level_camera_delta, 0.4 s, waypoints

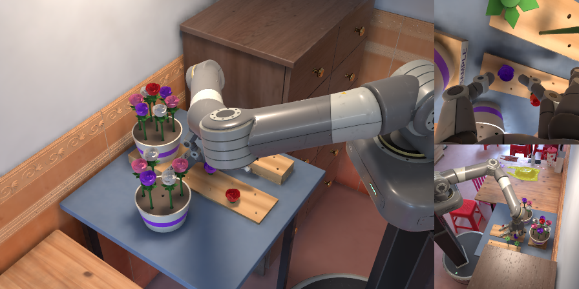R -21 974 1076, 4 100 -2, 95 -4 -32, 50, tips 0 -38 175, 30 124 157, 0 36 178, -30 124 157. Base. Camera 1827, 0 65 76, 100 0 0

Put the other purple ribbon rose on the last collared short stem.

R500525500500500500501t500500500i500499500m500499500r500500500 B500500500
